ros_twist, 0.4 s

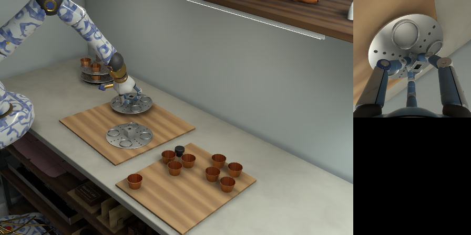R 589 -164 52, 44 18 -88, 81 34 48, 23, tips 0 -11 144, 21 10 146, -23 10 146. Base. Camera -447 -1431 917, 63 60 -50, 70 -71 4

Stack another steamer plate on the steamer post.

twist: {linear: {x: 0.045, y: 0.169, z: 0.150}, angular: {x: 0.01, y: 0.00, z: 0.63}}
gripper: {position: 0.008}
thumb: {thumb_x: 0.000, thumb_y: 0.012, thumb_z: -0.009}
index: {index_x: -0.017, index_y: -0.007, index_z: -0.016}
middle: {middle_x: 0.016, middle_y: -0.008, middle_z: -0.016}
cmd_vel: {linear: {x: 0.000, y: 0.000}, angular: {z: 0.000}}
